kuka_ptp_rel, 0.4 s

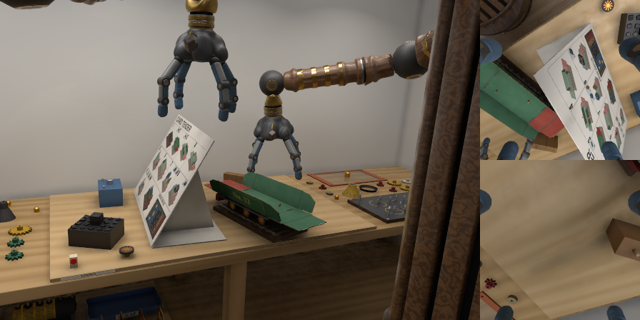R joints 20 69 -96 77 65 -85 46, 734 -48 112, 3 -13 -99, 97 26 0, 195, tips 0 -107 179, 107 0 179, 0 107 179, -107 0 179. L joints 72 81 -88 135 84 -97 -13, 492 305 349, 0 0 -100, -26 97 0, 172, tips 0 96 179, 95 0 180, 0 -95 180, -96 0 180. Torso joints 493. Base. Camera -449 611 479, 88 -39 -25, -40 -92 5

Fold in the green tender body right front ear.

R: PTP_REL {A1 -3.56, A2 0.24, A3 0.03, A4 -0.49, A5 0.55, A6 -0.39, A7 2.94}
R: GRIP(194.8)
L: PTP_REL {A1 -0.10, A2 0.06, A3 0.09, A4 0.01, A5 0.09, A6 -0.05, A7 0.11}
L: GRIP(174.9)
